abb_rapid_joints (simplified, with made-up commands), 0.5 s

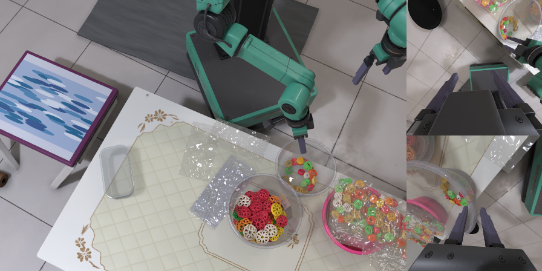R joints 8 9 -42 81 11 -60 -34, 447 -47 86, 29 20 -94, -93 30 -22, 29. L joints 61 52 -77 128 70 -93 74, 389 128 308, 0 0 -100, 0 -100 0, 80. Torso joints 593. Camera 753 -494 1282, -34 14 -93, 35 94 1
T_ROB_R: MoveAbsJ [8.0,9.2,-41.8,80.9,10.6,-60.3,-34.0], v10, fine, tool0;
T_ROB_R: g_MoveTo 29.0;
T_ROB_L: MoveAbsJ [60.9,51.7,-77.1,127.8,69.7,-92.6,73.7], v10, fine, tool0;
T_ROB_L: g_MoveTo 80.0;
Set_torso [592.6];

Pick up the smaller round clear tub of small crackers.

T_ROB_R: MoveAbsJ [7.7,9.2,-41.9,80.6,10.3,-59.3,-33.9], v10, fine, tool0;
T_ROB_R: g_MoveTo 14.0;
